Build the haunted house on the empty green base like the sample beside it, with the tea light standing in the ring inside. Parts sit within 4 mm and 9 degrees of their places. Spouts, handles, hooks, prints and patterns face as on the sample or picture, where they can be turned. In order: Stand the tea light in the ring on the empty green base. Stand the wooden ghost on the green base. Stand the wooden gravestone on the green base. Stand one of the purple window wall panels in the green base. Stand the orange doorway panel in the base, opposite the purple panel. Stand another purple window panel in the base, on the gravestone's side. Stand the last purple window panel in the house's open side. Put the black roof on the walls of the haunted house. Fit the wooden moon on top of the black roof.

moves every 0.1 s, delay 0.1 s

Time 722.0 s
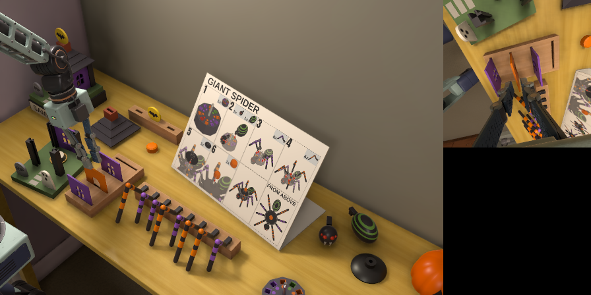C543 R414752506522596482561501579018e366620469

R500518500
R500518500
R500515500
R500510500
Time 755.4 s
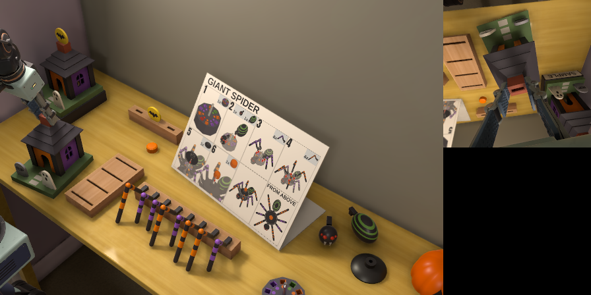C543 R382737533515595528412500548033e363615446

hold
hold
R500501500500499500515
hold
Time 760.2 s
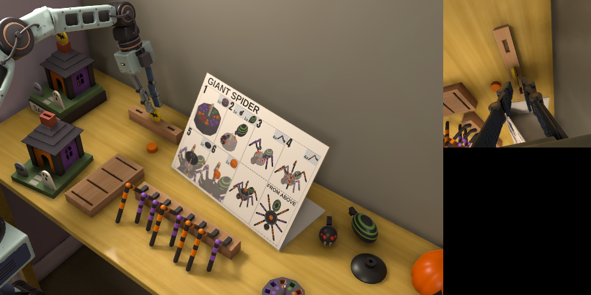C543 R447760573526594479562500578022e378671520

R500510500
R500506500
R500502500
hold
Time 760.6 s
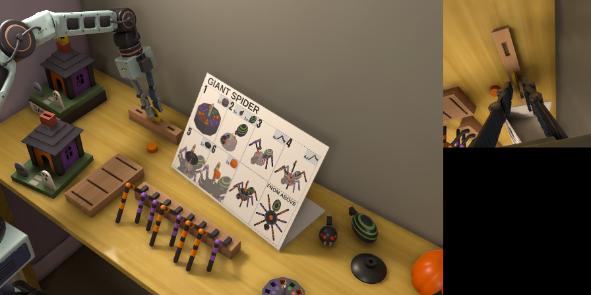C543 R447762573526594479562500579022e378672521

R500500500500500500478
hold
hold
hold
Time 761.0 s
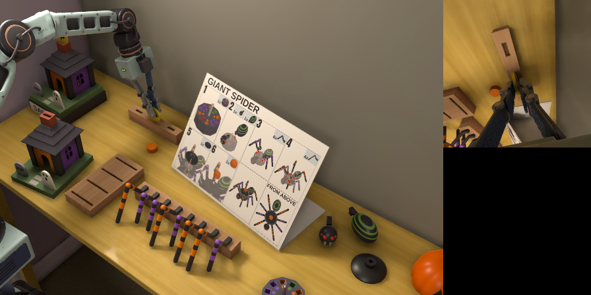C543 R447763573526594479562500579005e378672521

hold
hold
hold
hold
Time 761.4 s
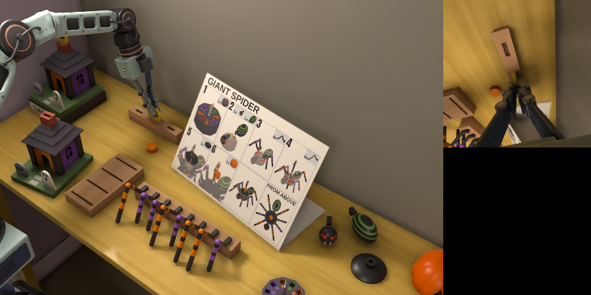C543 R447762573526594479562500579004e378672521

R500497500
R500492500
R500484500
R500476499
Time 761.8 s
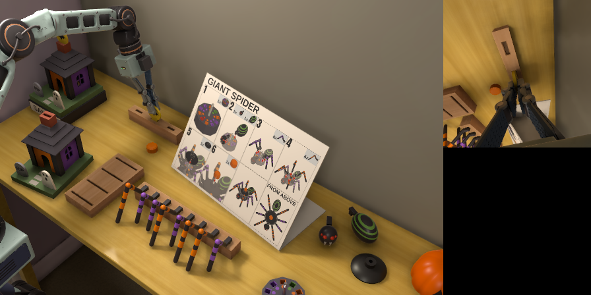C543 R447757573526594479562500579004e377670520

R500467499
R500457500
R498452499
R495450496
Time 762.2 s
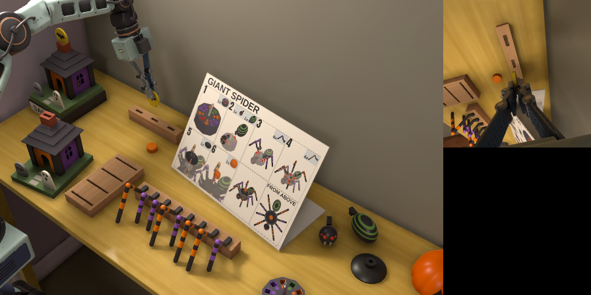C543 R447741573526594479562500579004e377663517

R487454492500499500500
R478459487500498500500
R468468482499498500500e468468481
R462480478499498500500
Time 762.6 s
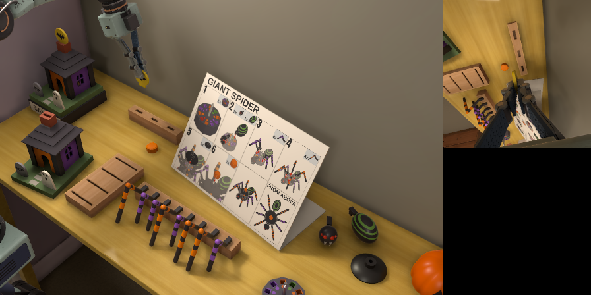C543 R436722567527594481559500580004e369650510

R458490475499497500500
R457496474499497500500
R456499474499497500500
R456500475499497501500
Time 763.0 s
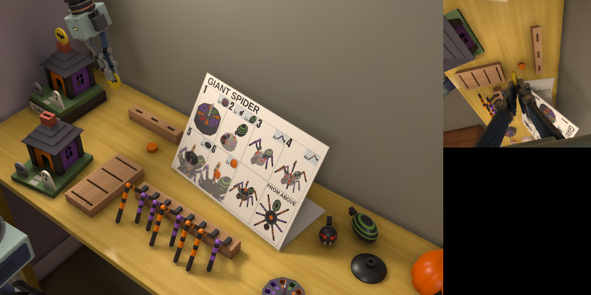C543 R416720555528594482555499583004e354636496

R456500474499497501500
R455500474499497500500
R455500475500497500500
R456500475499497501500
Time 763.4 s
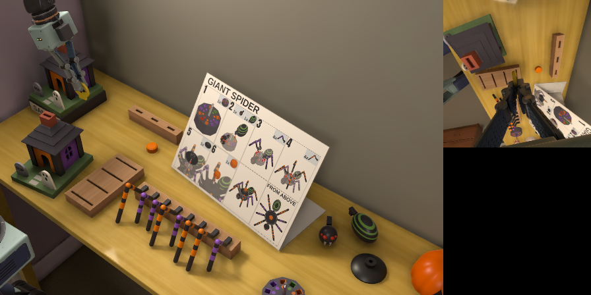C543 R399720545529594484551499586004e346626480

R458500475499497501500
R463500478499497501500
R472502483
R484506491
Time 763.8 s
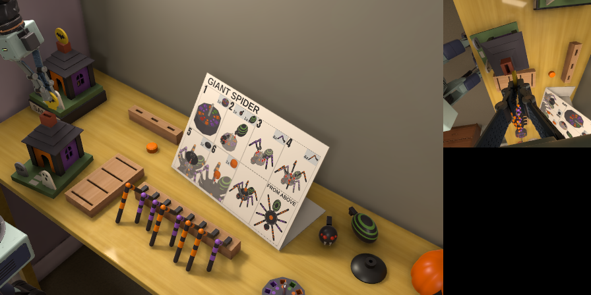C543 R383720536529594485547500588004e345621467

R493507497500500500500
hold
hold
hold
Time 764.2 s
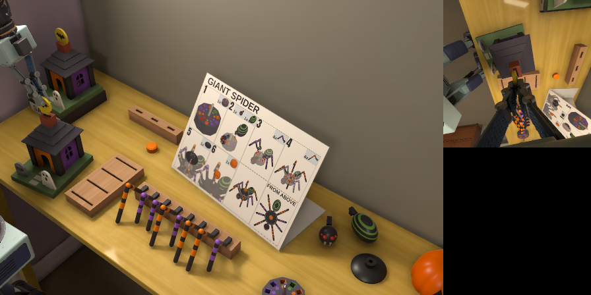C543 R382722535530594485547500588004e345621467

hold
R501501500
R502503501499500500500
R502505501
R501506501
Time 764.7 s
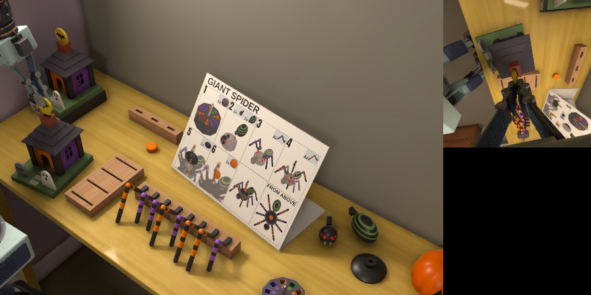C543 R382723535529594484547500588004e344621468

R500505500
R500505500
R500505500
R500505500
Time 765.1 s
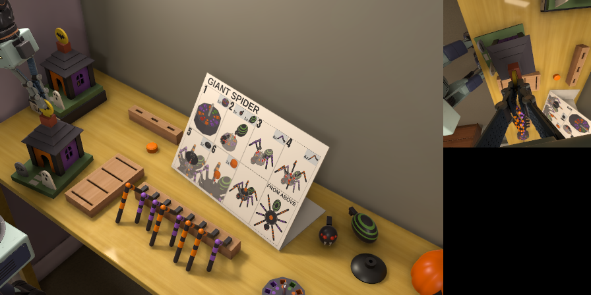C543 R382725535529594484547500588004e344622469

R500506500
R500506500
R500506500
R500507500
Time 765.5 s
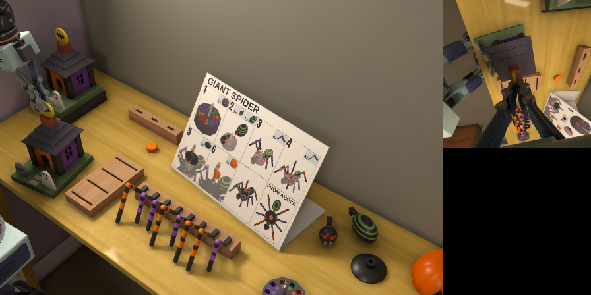C543 R382727535530594484547500588004e343622470

R500508500
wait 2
R500510500e495503504
R500511500e494503504
hold
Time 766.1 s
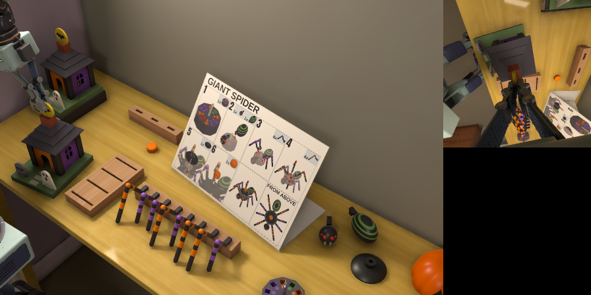C543 R382727535530594484547500588004e342622470

hold
R500506500
R501502500500500501514
R501500500
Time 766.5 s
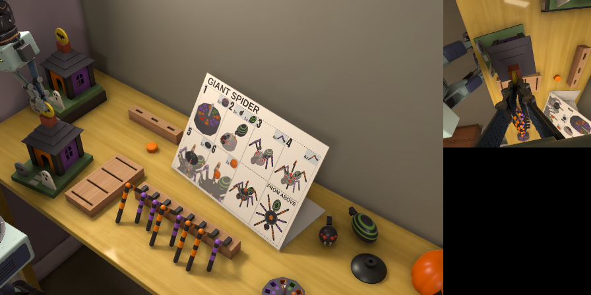C543 R382727535529594484547500588005e343622470

R500500500500500500500
hold
R500499500
R500493500
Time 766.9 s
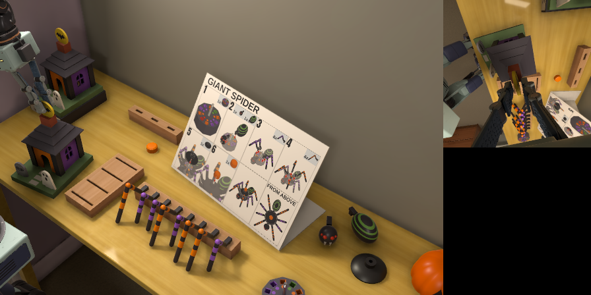C543 R382727535529594484547500588020e343622470

R500489500
R500492500e509497496
Re514497498
Re515497499
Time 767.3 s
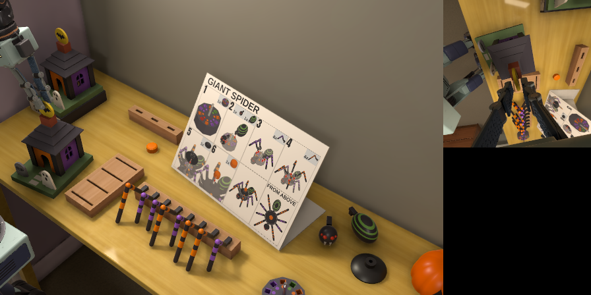C543 R382724535529594484547500588020e347621468

R500499500e514497499
Re514498500
Re513498500
Re512499500
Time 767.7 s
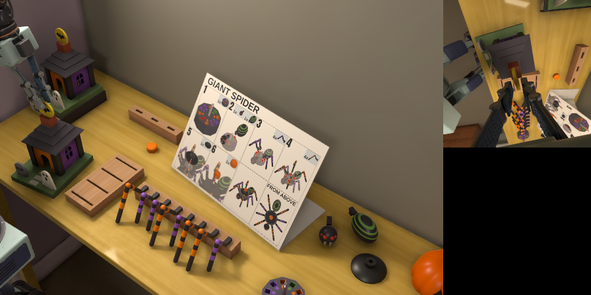C543 R382723535529594484547500588020e353620467

R500500500500500500530e512499500
R500490500e511498496
R500478499
R498470492
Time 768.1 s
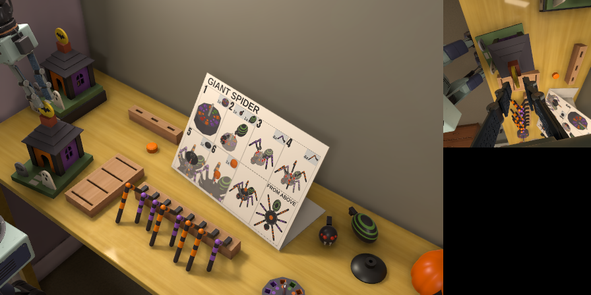C543 R382719535529594484547500588040e357619465

R496468484
R496475483
R497485486
R498494492
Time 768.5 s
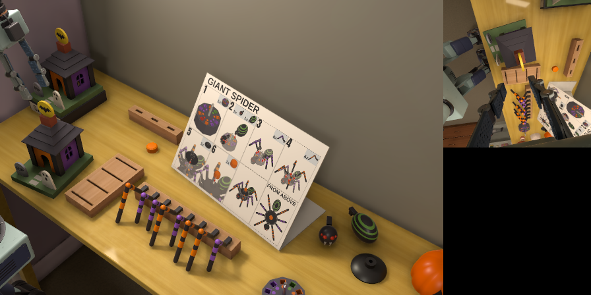C543 R381708528529594485547500588050e359616455

hold
hold
hold
hold
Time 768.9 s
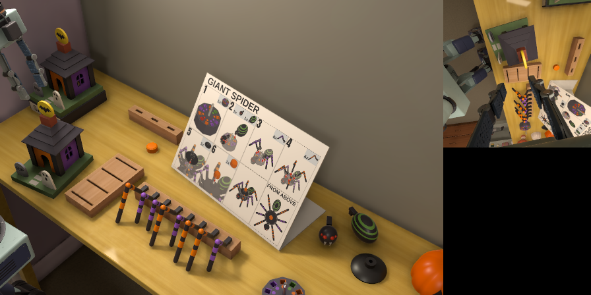C543 R380707528529594484547500588050e359616455

hold
hold
hold
hold
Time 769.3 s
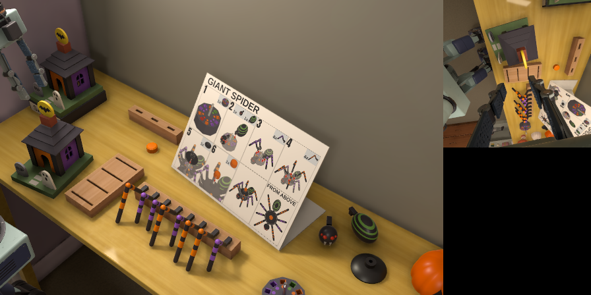C543 R380707528529594484547500588050e359616455

hold
hold
hold
hold
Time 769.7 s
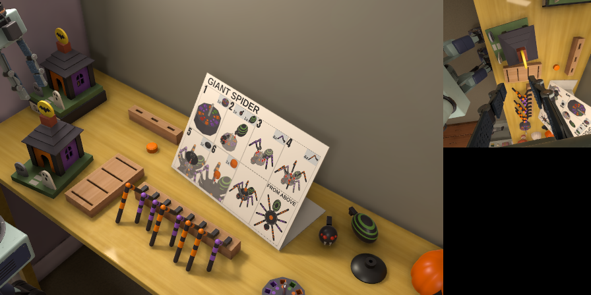C543 R380707528529594484547500588050e359616455

done
